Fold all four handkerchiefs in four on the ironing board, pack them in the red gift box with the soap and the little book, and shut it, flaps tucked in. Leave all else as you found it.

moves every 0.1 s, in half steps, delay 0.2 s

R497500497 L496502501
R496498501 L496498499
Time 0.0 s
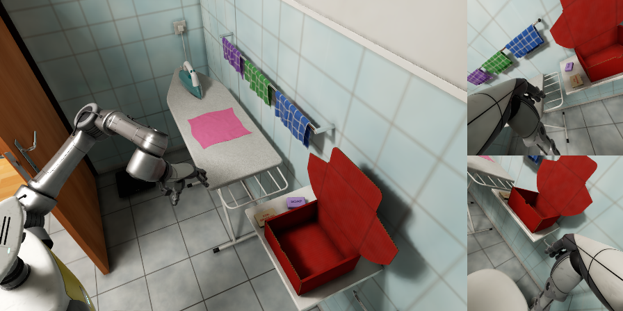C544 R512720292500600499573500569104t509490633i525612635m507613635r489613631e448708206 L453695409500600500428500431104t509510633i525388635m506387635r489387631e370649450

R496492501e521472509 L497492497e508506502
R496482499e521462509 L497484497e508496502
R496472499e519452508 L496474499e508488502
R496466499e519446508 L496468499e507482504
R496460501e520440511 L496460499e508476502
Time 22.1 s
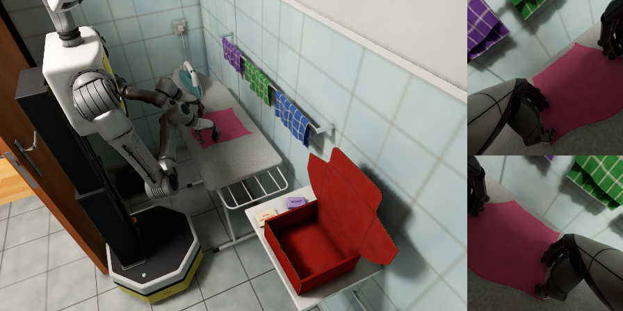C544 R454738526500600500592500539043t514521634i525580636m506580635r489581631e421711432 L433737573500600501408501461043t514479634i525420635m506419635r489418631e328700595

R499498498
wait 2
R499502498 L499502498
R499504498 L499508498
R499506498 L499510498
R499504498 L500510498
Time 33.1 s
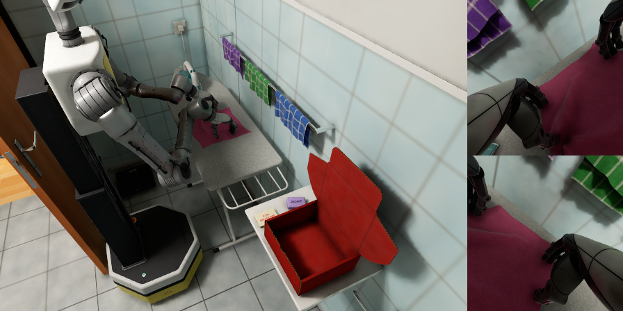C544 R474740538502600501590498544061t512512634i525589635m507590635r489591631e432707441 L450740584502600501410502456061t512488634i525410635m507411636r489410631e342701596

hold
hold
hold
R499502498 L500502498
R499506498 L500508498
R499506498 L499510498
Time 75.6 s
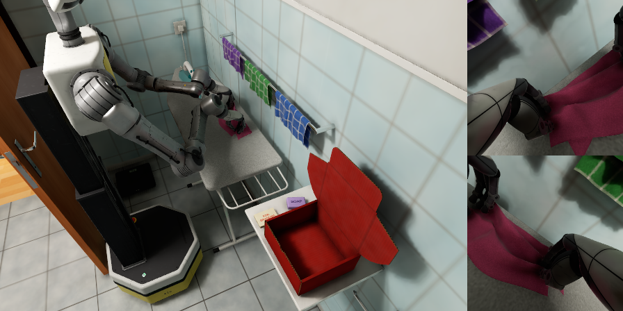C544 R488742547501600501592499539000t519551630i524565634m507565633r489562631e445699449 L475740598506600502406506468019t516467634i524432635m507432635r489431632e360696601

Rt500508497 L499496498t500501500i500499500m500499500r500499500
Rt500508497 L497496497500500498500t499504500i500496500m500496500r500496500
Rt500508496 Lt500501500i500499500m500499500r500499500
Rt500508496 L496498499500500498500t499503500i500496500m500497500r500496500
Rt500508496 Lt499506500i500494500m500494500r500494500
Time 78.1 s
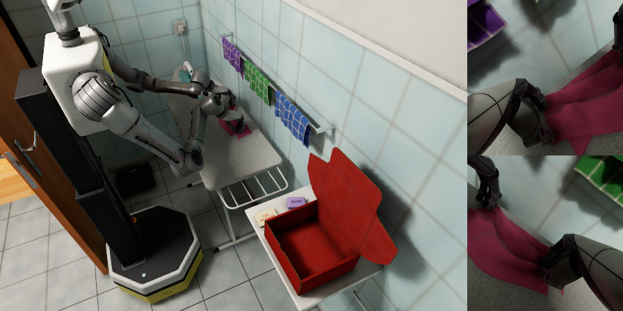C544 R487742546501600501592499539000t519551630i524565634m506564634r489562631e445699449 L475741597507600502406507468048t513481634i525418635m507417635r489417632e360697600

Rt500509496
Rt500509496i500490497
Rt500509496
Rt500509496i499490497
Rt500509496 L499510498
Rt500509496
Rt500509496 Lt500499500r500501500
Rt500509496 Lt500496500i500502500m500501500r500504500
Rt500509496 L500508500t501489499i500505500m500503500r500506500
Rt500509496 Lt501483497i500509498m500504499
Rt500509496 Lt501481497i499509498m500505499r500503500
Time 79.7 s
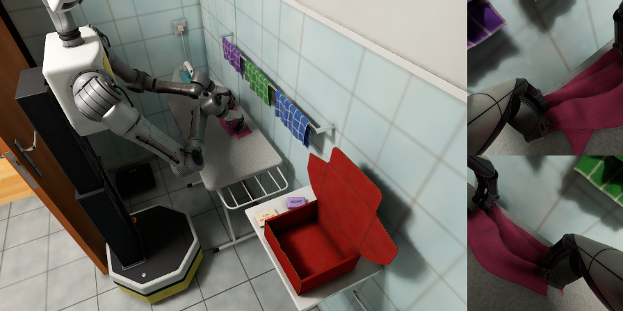C544 R487742546501600501592499539000t519551630i524564634m506564633r489562631e445699449 L475742598508600503406508468020t517463631i524429634m507425634r489426632e359697600

Rt500509496 Lm500501500r500502500
Rt500509496 Lt499505502r500502500
Rt500509496 Lm500501500
Rt500509496 L498510500t499506502i500499500r500499500
Rt500509496 Lt498509501i500497500m500498500r500495500
Rt500509496 L498510500t498511501i501495500m500496500r500492500
Rt500509496 Lt498512502i501495500r500492500
Rt500509496 Lt498514502
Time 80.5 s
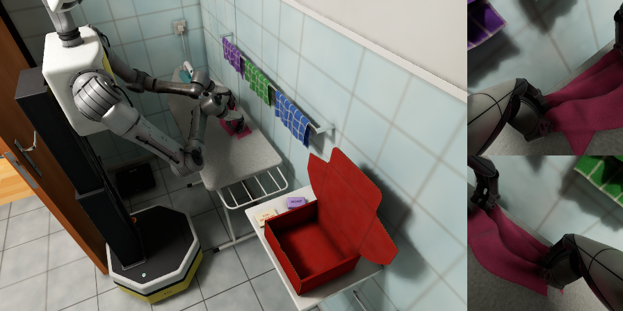C544 R487742546501600501592499539000t519551630i524564634m506564633r489562631e445699449 L475742598508600503406508468024t516465632i524426635m507425635r489427632e360697600

Rt500509496 Lt498514503i500500501m500501500r500500499
Rt500509496 Lt497515503r500501500
Rt500509496 L496510499t497514503i499500500m500500501
Rt500509496 Lt498508502i500502499r500503500
Rt500509496 L496512499t499499500i500506498m500502499r500506500
Rt500509496 L496510499t500492498i499510498m500505498r500506500
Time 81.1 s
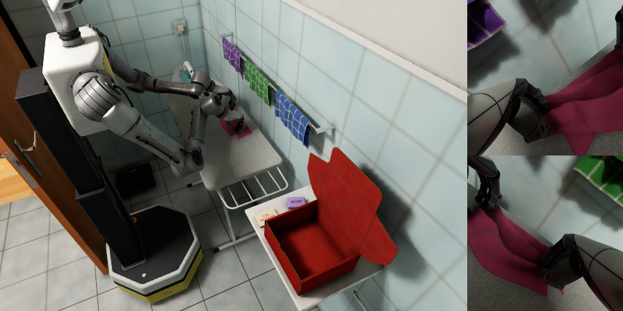C544 R487742546501600501592499539000t519551630i524564634m506564633r489562631e445699449 L476742598508600503406509468028t516468632i525424635m507423636r489424631e360697600

Rt500509496 L498510500t500489497i499509498m500505498
Rt500509496 Lt500487497i499507499m500504499
Rt500509496 Lt500489497i500505499m500504499r500502500
Rt500509496 Lt499493499i500505500r500503500
R497508497t500509496 L500506500t499499500i500503500m500503500r500504500
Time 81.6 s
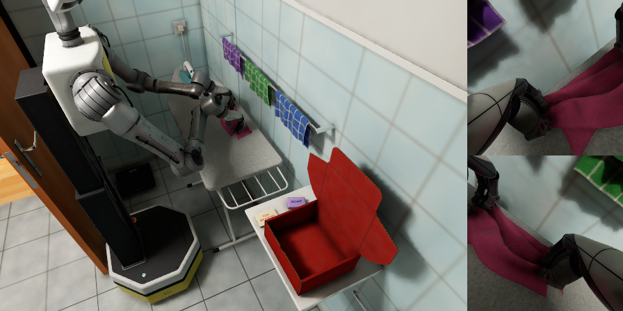C544 R488742546501600501592499539000t519551630i524564634m506564633r489562631e445699449 L476742598508600503406509468005t518454629i524436633m507430633r489430631e360697599

Rt500509496 L499508498t498504502i500500501m500501501
Rt500509496 Lt498506503r500503500
Rt500509496 Lt498507503i501497501
Rt500509496 L497510497t498507503m500500501r500502500
Rt500509496 Li501497502m500499501r500501500
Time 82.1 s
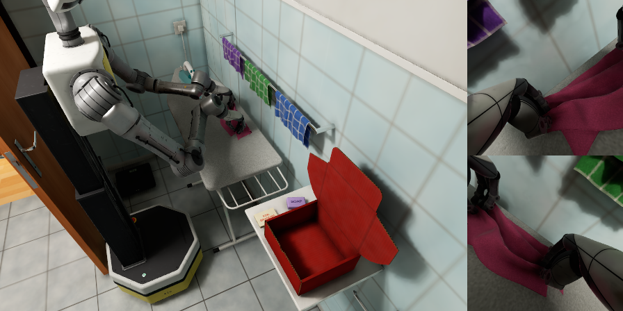C544 R487742546501600501592499539000t519551630i524564634m506564633r489562631e445699449 L476742598509600503406509468006t518456631i524437633m507432634r489435631e360697599

Rt500509496 L498510500t498510503i500496502r500498500
Rt500509496 Lt498512503i500495502m500499501r500495500
Rt500509496 Lt498510503i501495502r500497500
Rt500509496 L498510500t498510503m500500501r500498500
Rt500509496 Lm500499501r500501500
Rt500509496 L498512500t498508502r500502500
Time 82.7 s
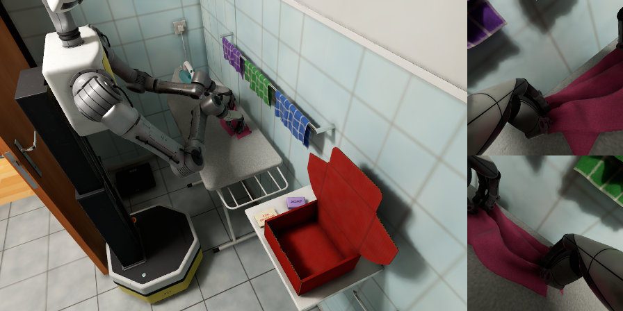C544 R487742546501600501592499539000t519551630i524564634m506564633r489562631e445699449 L477742598509600503406509468008t517458632i524436634m507432635r489431631e361697599

Rt500509496 L498510500t499500501i500501500m500501500r500506500
Rt500509496 L500510500t500492498i499506499m500504499
Rt500509496 L500510500499500504500t501487495i499508497m500505498
Rt500509496 L500508500t501486495i499509497m500505498r500502500
Rt500509496 L498508500t500489496r500502500
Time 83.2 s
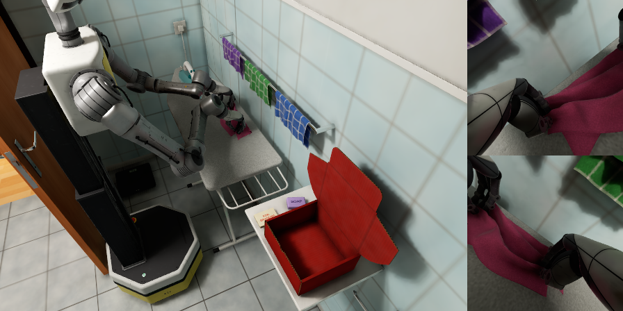C544 R487742546501600501592499539000t519551630i524564634m506564633r489562631e445699449 L477742598508600502406508468001t518454631i524438634m507435634r489437631e362697599

Rt500509496 L498508500499500504500t500490496
Rt500509496 Lt500489496m500502500
Rt500509496 L500508500499500504500t500489496r500501500
Rt500509496 L500510500499498504500t500489495i499509497m500503499
Rt500509496 L500510500501498506500t500488495r500501500
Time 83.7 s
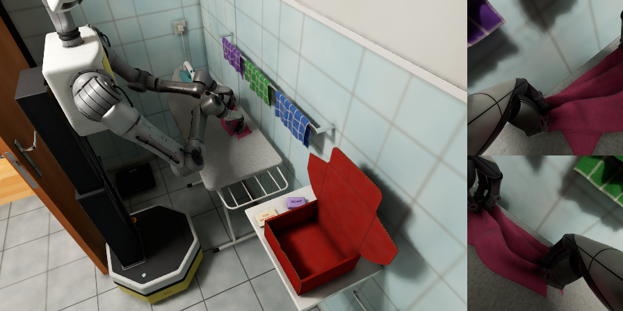C544 R487742546501600501592499539000t519551630i524564634m506564633r489562631e445699449 L477742598506600502406507468000t518454631i524438634m507437634r489439631e362696600

Rt500509496 L500508500t500488495
Rt500509496 L500508500499500504500t500488495
Rt500509496 L500510500t500488495
Rt500509496 Lt500488495
Rt500509496 Lt501487495
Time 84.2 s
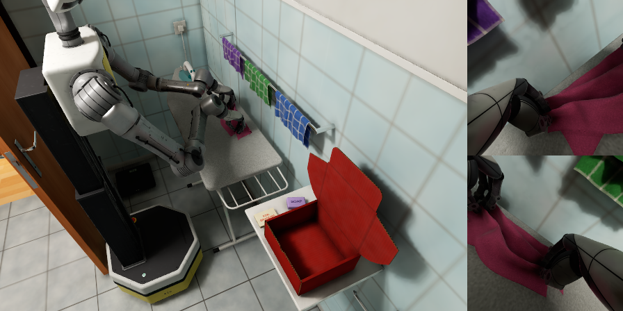C544 R487742546501600501592499539000t519551630i524564634m506564633r489562631e445699449 L478742598504600501406504467000t518455631i525440634m507438633r489440631e364696600

Rt500509496 Lt501487495
Rt500509496 Lt501487495
Rt500509496 Lt501487495
Rt500509496 Lt501487495
Rt500509496 Lt501487495
Rt500509496 Lt501487495
Rt500509496 Lt501487495
Rt500509496 Lt501487495
Rt500509496 Lt501487495
Rt500509496 Lt501487495
Rt500509496 Lt501487495
Rt500509496 Lt501487495
Rt500509496 Lt501487495
Rt500509496 Lt501487495
Rt500509496 Lt501487495
Rt500509496 Lt501487495
Rt500509496 Lt501487495
Rt500509496 Lt501487495
Rt500509496 Lt501487495
Rt500509496 Lt501487495
Rt500509496 Lt501487495
Rt500509496 Lt501487495
Rt500509496 Lt501487495
Rt500509496 Lt501487495
Rt500509496 Lt501487495
R499506498t500509496 L497508497t501487495
R499502498t500509496 L497504497t501487495
R499496498t500509496 L497498497t501487495r500501500
R500490498499500498500t500509496 L497490497502500500500t501487495i498509497m499502500
R500480498t500509496 L495482497t501487495
R499472498501500496500t500509496m500498500 L493472496500498498500t501487495
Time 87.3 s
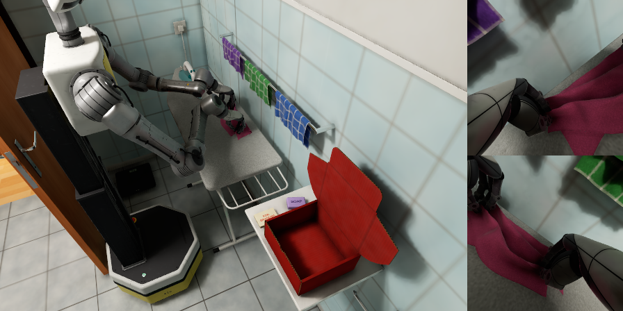C544 R488741546501600501592499539000t519551630i524564634m506564633r489562631e445699449 L478741599504600501406504467000t518454632i525439634m506439633r489441631e364696600

R499468496501500496500t500509496 L493466496501498496500t501487495m500502499
R497464495501500494500t500509496i499490497 L491462494503498497500t501487495i499511497m500502499r500501500
R497460495501500494500t500510496m500498499r500499500 L487460493503498497500t501487494
R493458494503500495500t500510496 L483458492503498495500t501486494i498511496m500503499
R491456494503500495500t500510496e511494496 L480456489501498494500t501486494r500501500
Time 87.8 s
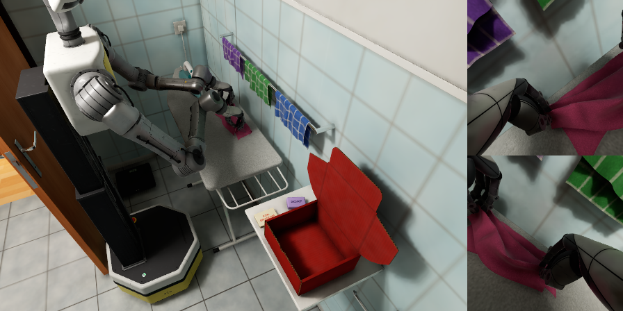C544 R488733546505600502592495539000t519550631i525563635m506563634r489562631e446699449 L476733598506600503406507466000t518454632i525439635m506440633r489442631e362696601

R490454491501500494500t500510495i499490496 L476454488501498494500t501486495
R490454491501500494500t500511495m500498499r500499500 L474454488t501486494
R489454493503500495500t500510495 L474454488503498497500t501486494
R489456493504500493500t500510496 L474454488503498495500t501486494i498512495m500503499
R488456491502500492500t500510496 L472456487503498495500t501486494
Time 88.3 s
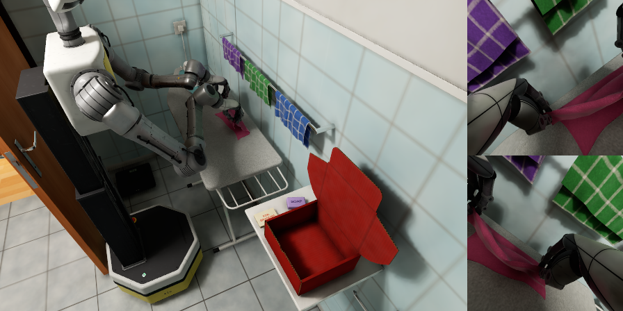C544 R486721545510599504591489539000t519551631i525563635m506563634r489560631e447698448 L470721595511599505407513464000t518453632i525438635m506440633r489443631e357696603

R486460491501500494500t500510496 L475458486501500494500t501486494e488494509
R485462492501500494500t500510496 L475462486501500496500t501486494i498512496
R487462493501500494500t500510496 L476464488503498497500t501486494
R485464492501500496500t500510496e508494502 L476464488503498497500t501486494
R484466490503500497500t500510496e508494500 L476464488501500496500t501486494r500501500
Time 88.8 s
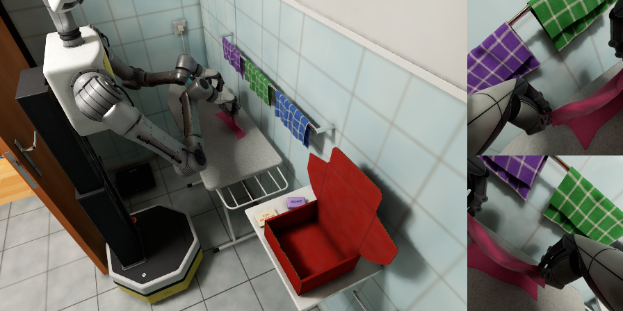C544 R483711543516599506591483539000t519551631i525563635m506563634r489560631e448698448 L464711593516598507409517464000t518453632i525438635m506440634r489443631e352695604

R482466490503500495500t500510495 L476466488501500496500t501485494i498512495
R480466489t500510495 L476466486503500495500t501485494
R478466489501500496500t500510495 L474466488t501485494
R478468489501500494500t500510496 L474468488501500496500t501486494m500503499
R478468489501500494500t500510496 L474468488501498496500t501486494
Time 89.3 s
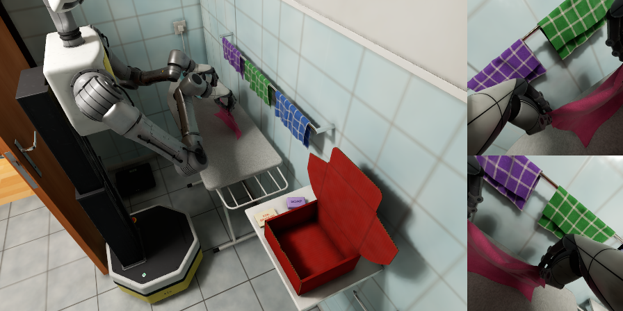C544 R478701541520598509590478538000t519551631i525563635m506563634r489560631e448697448 L457701590521597509410523463000t518453632i525438635m506440634r489444631e349695605

R476470488501500496500t500510496 L474468488503498495500t501486494
R476470488501500496500t500510495 L474470488t501486494
R474472488501500496500t500510495 L475472486501500496500t501486494
R474472488501500496500t500510495e503496505 L475474486501500496500t501486494
R476476488501500496500t500510496 L476476488503500497500t501486494
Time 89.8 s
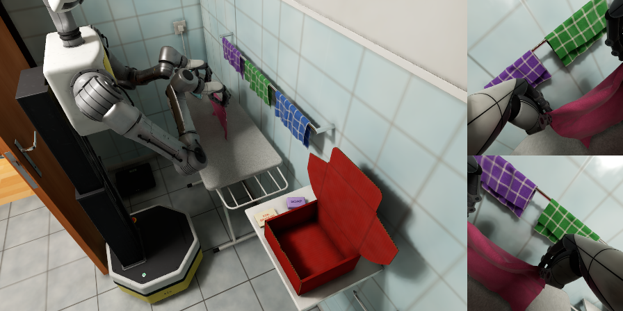C544 R472694539525596510589473538000t519551631i525563635m506563634r489560631e447697450 L451694588525596511411527463000t518453632i525438635m506440634r489444631e346695605

R480480489501500496500t500510496 L480480489503500497500t501486494
R482486490t500510496 L486484491t501486494
R485488492502500499500t500510495 L489488493500500498500t501486494
R491492494t500510495 L493490494t501486494
Rt500510495 L495494495t501486494
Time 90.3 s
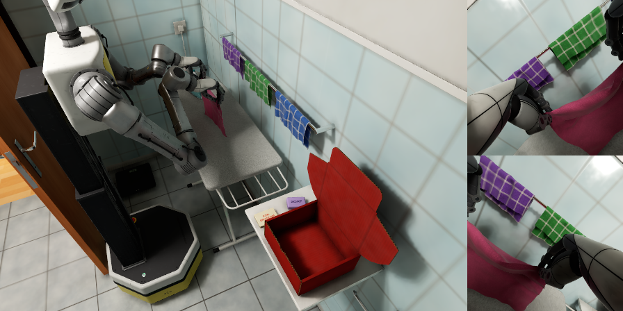C544 R468689537527596511588471538000t519551631i525563635m506563634r489560631e447697450 L447689586527595512412530463000t518453632i525438635m506440634r489444631e343695604

Rt500510496 Lt501486494
R499498498t500510496 Lt501486494
Rt500510496 Lt501486494
Rt500510496 Lt501486494
Rt500510495 Lt501486494
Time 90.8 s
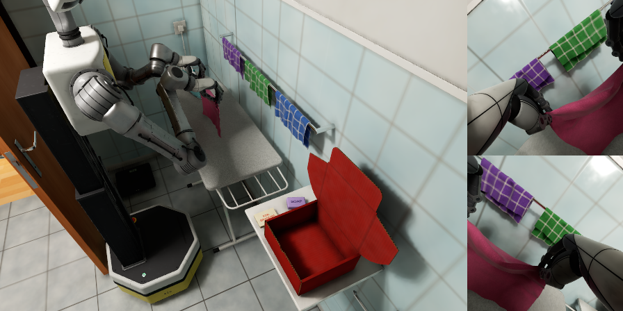C544 R467688537527595512588470537000t519551631i525563635m506563634r489560631e447697451 L446689586528595512412530463000t518453632i525438635m506440634r489444631e343695604

Rt500510495 Lt501486494
Rt500510495 Lt501486494
Rt500510496 Lt501486494
Rt500510496 Lt501486494
Rt500510496 Lt501486494
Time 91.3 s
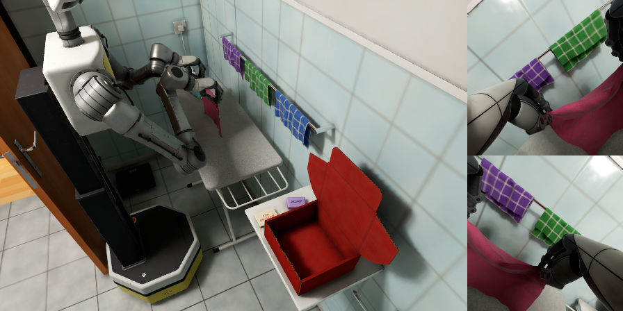C544 R467688537527595512588470538000t519551631i525563635m506563633r489560631e447697451 L446689586528595512412530463000t518453632i525438635m506440634r489444631e343695604

Rt500510495 Lt501486494
Rt500510495 Lt501486494
Rt500510495 Lt501486494
R501502496t500510496 L499502498t501486494
R501506496t500510496 L500504498t501486494
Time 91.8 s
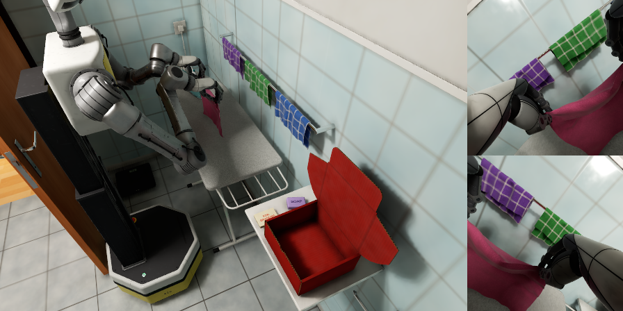C544 R467688537527595512588470537000t519551631i525563635m506563633r489560631e447697451 L446689586528595512412530463000t518453632i525438635m506440634r489444631e343695604

R502512499500500502500t500510496 L504508499500500502500t501486494e503498505
R506518499t500510495 L506514499t501486494e505496503
R510524500498500501500t500510495 L510518502499498504500t501486494
R514526503500500502500t500510495 L514522503t501486494
R518526504500500502500t500510496 L519524506t501486494
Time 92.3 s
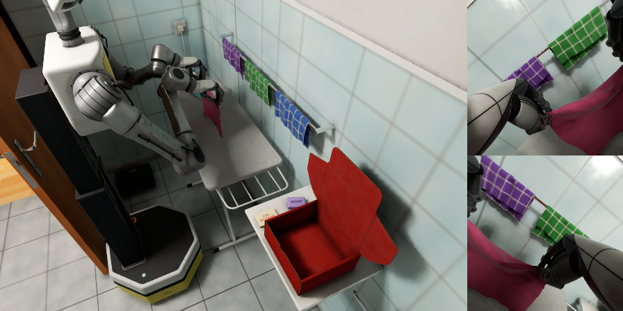C544 R469693537526596511588472538000t519551631i525563635m506563633r489560631e446698449 L448692586526596511412528463000t518453632i525438635m506440634r489444631e343695604

R523526507500500502500t500510496 L523524507500500500500t501486494
R527524508t500510496e511494490 L527522508t501486494
R531522509t500510496e512492491 L530522511500500502500t501486494
R533522510t500510495e512494494 L530522511t501486494
R532520512t500510495e509494498 L530520511t501486494
